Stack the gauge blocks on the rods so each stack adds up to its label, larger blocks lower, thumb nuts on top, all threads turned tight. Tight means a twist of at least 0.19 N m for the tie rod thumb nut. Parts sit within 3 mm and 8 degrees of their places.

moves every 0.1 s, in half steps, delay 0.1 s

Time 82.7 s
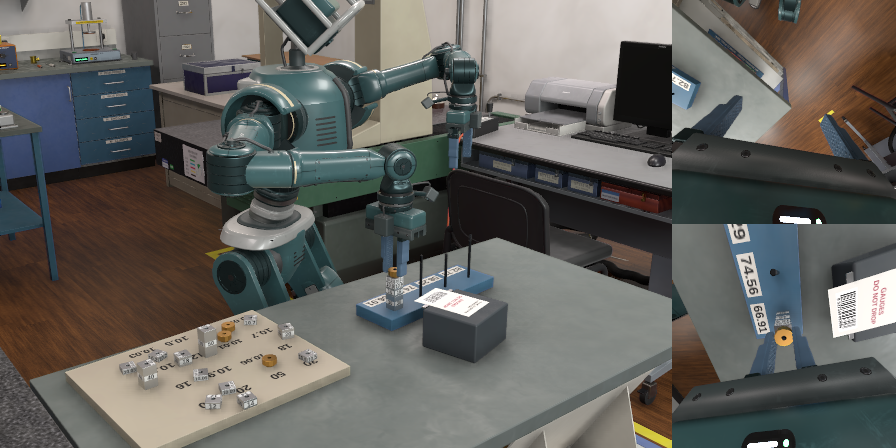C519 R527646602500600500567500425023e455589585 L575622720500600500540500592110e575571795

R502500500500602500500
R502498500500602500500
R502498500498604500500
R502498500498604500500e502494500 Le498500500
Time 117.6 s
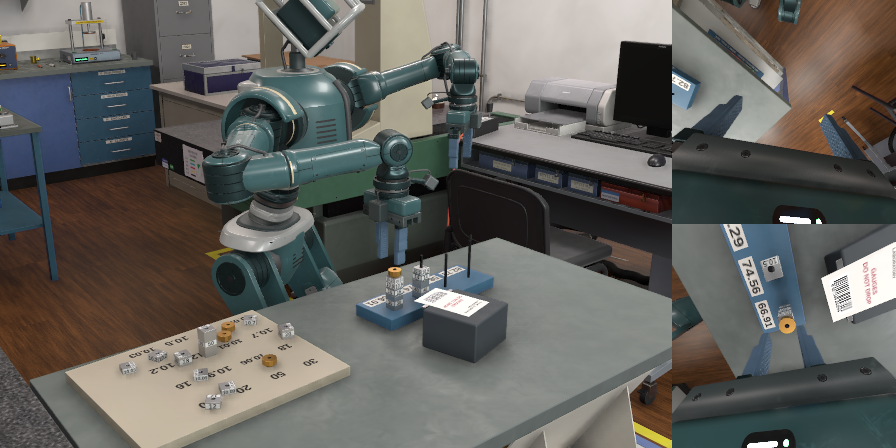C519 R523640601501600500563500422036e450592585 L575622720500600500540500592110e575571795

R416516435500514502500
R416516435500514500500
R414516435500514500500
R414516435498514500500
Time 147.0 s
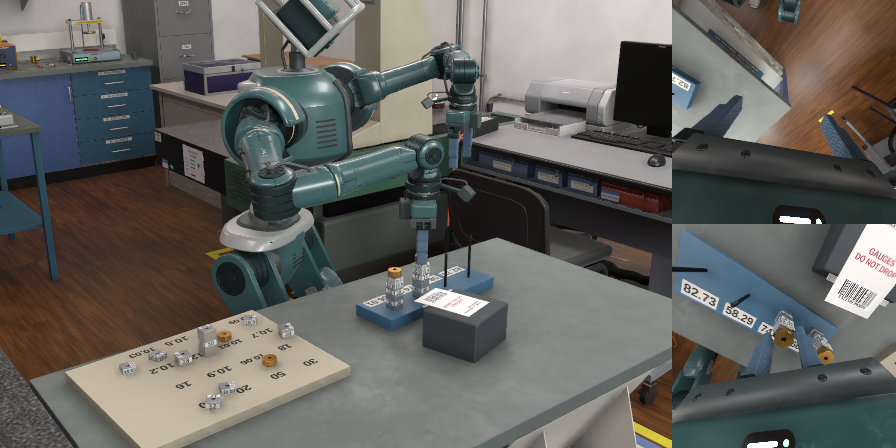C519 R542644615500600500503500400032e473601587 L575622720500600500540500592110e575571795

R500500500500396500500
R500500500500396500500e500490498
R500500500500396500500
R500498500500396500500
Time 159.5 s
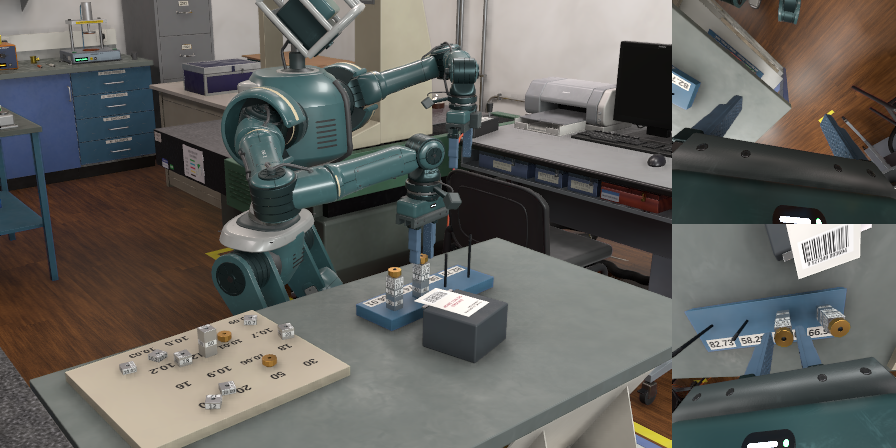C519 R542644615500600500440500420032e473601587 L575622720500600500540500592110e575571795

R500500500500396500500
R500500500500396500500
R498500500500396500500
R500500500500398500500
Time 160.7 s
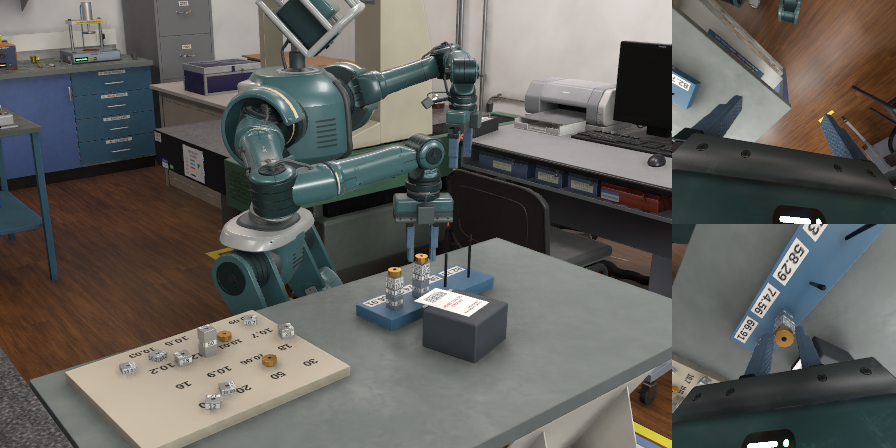C519 R541644615500600500599500514032e473599587 L575622720500600500540500592110e575571795

R500500500502396500500
R500500500500396500500
R500500500500396500500
R500500500500404500496
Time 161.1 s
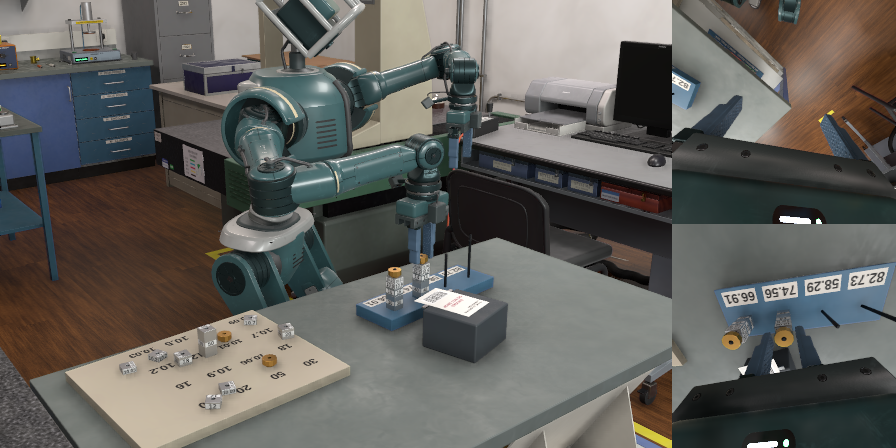C519 R541644615500600500561500579032e473599586 L575622720500600500540500592110e575571795

R500500500500440500500
R500500500500476500490
hold
R500500500500498500500
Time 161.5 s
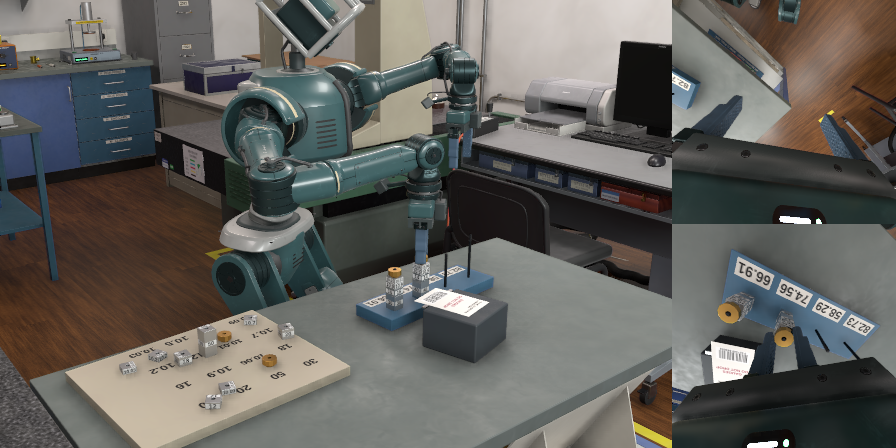C519 R541644615500600500518500598025e473599586 L575622720500600500540500592110e575571795

hold
hold
R500500500500544500490
R500500500500586500500
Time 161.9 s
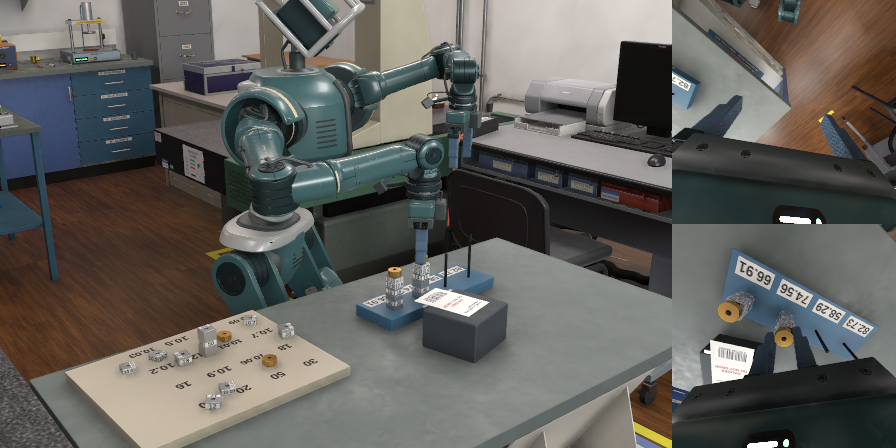C519 R541644615500600500517500599025e473599586 L575622720500600500540500592110e575571795

R500500500500600500500
R500500500500600500500
R500500500500602500500e500496500
R500500500500602500500
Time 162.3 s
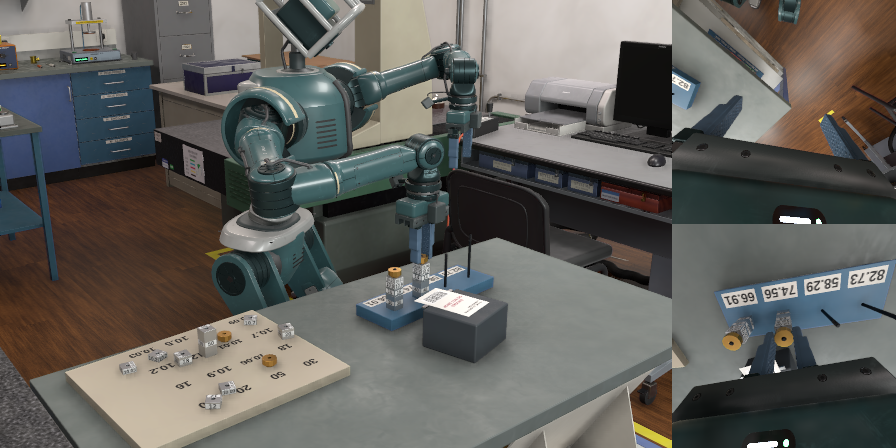C519 R541644615500600500576500565025e473600587 L575622720500600500540500592110e575571795

R500500500500602500500
R500500500500602502500
R500500500500600502500
R500500500500600502500
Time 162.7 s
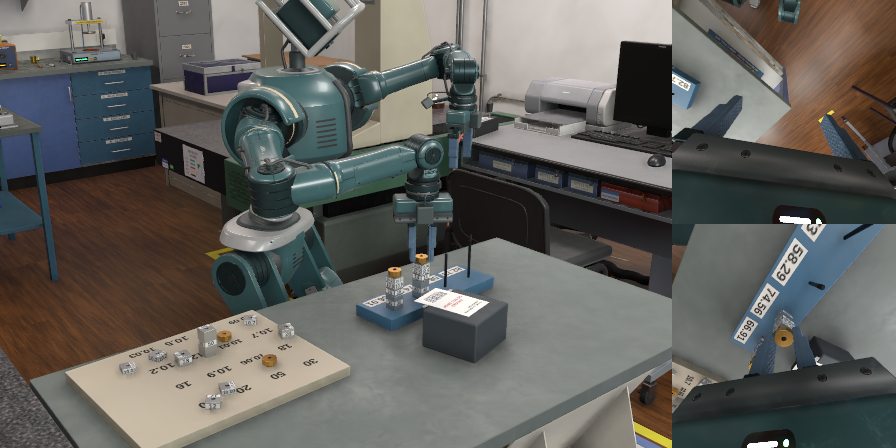C519 R542644615500600500600500493025e473600587 L575622720500600500540500592110e575571795

R500500500498602502500
R500500500500602502500
R500498500500602500500
R500498500500602500500e498496498
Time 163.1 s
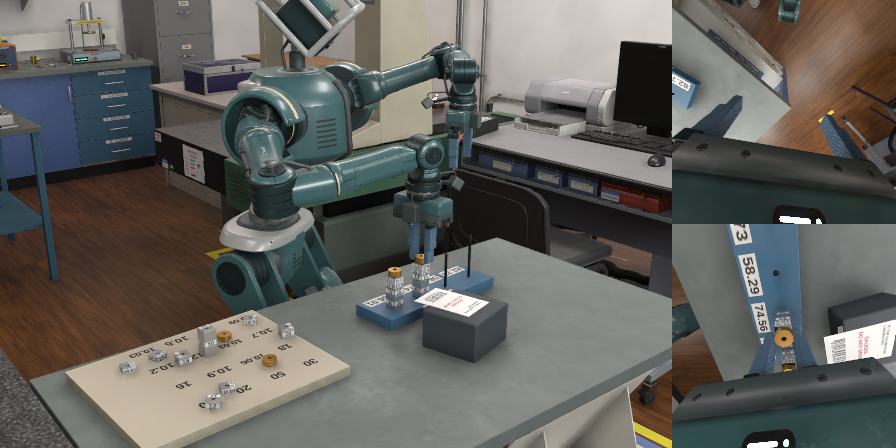C519 R542644615500600500568500426025e473601587 L575622720500600500540500592110e575571795

R500498500500600500500
R500498500500600500500
R500498500500602502500
R500498500500596502500
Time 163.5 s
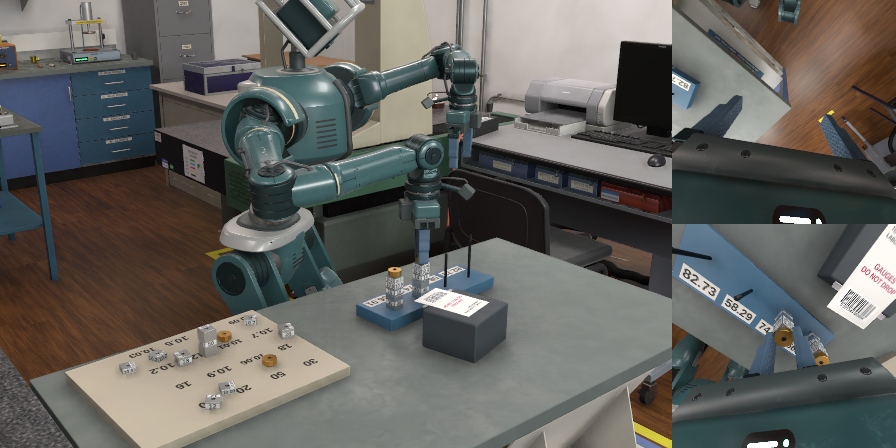C519 R542644615500600500498500400025e473601587 L575622720500600500540500592110e575571795

R500498500500560500500
hold
hold
R500498500500502500500
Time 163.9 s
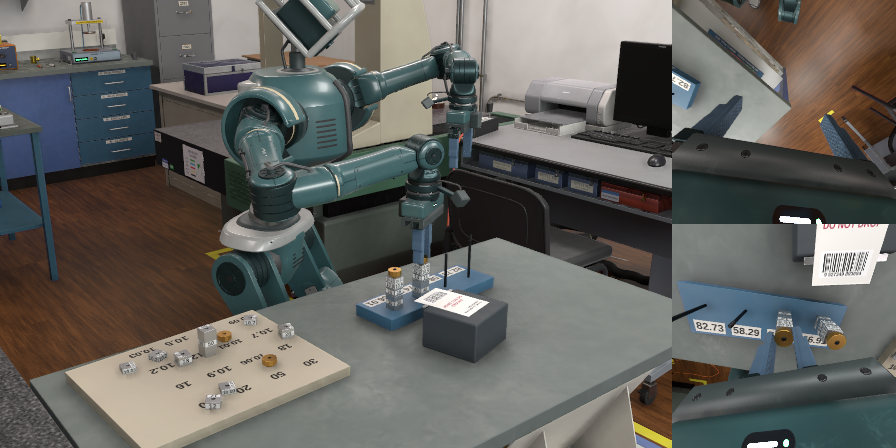C519 R542644615500600500455500411025e473601587 L575622720500600500540500592110e575571795

R500498500500504500500
R500498500500514500500
R500498500500522500500
R500498500500518500500
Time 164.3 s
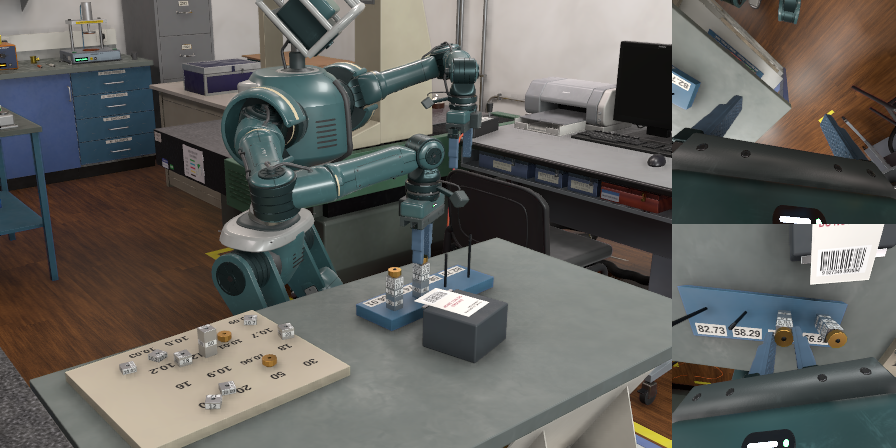C519 R542644615500600500449500414025e473601587 L575622720500600500540500592110e575571795

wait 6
R500496500
hold
hold
R500496500500502500511
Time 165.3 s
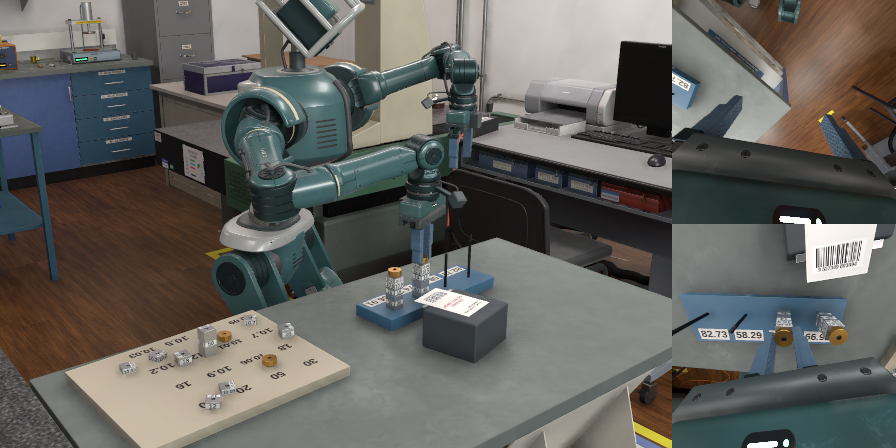C519 R542644615500600500445500416025e473601587 L575622720500600500540500592110e575571795

hold
R498496500
hold
R500500500
hold
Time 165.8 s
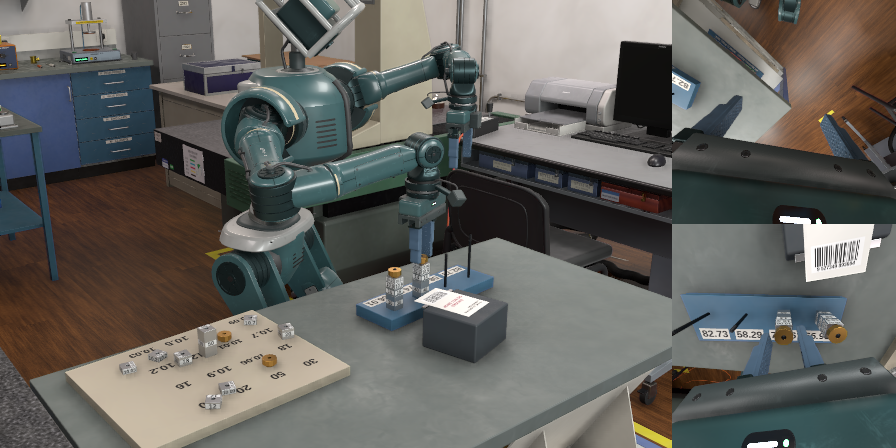C519 R541643615500600500444500417036e473601587 L575622720500600500540500592110e575571795

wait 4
R500502500
hold
R500502500
hold
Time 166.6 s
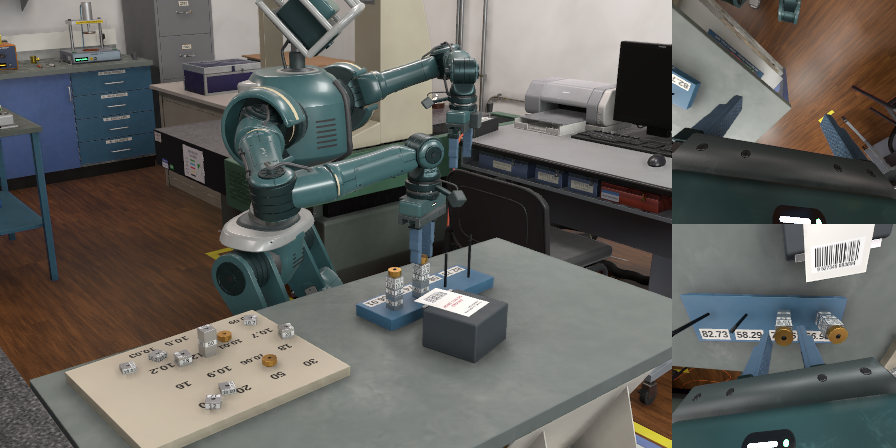C519 R542644615500600500444500417036e473601587 L575622720500600500540500592110e575571795

hold
R500488500
R500472500
R498452498
R491438496500498500500
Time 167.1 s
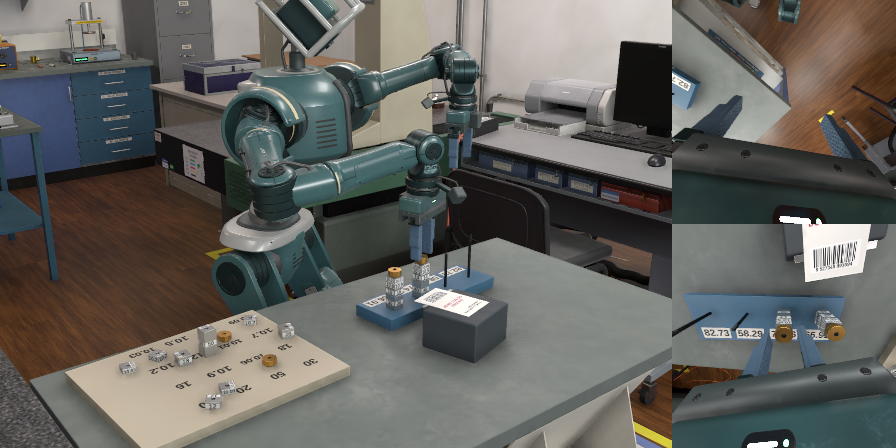C519 R542641615500600500444500417036e473600587 L575622720500600500540500592110e575571795

R474444483498492500500
R455464473498486500500
R436490463500478500500
R424514455500470502500
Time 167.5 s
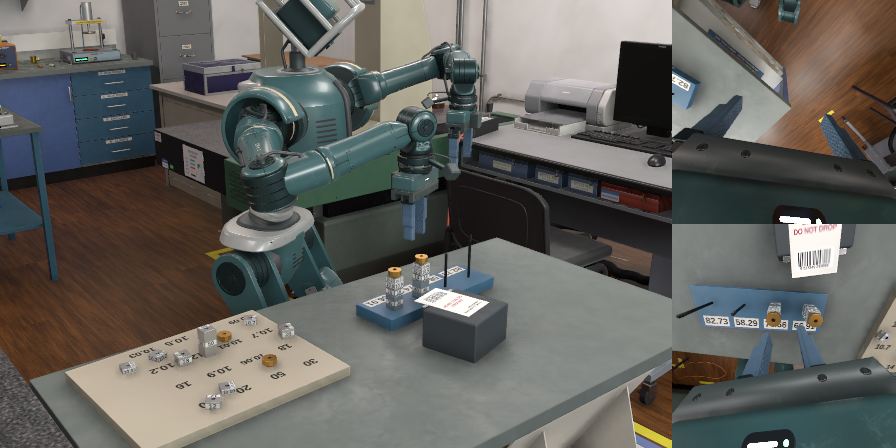C519 R536630612500600500449500414036e469596586 L575622720500600500540500592110e575571795

R418528453500466502500
R420532452500466500500
R420532454500466500500
R420532454500466500500
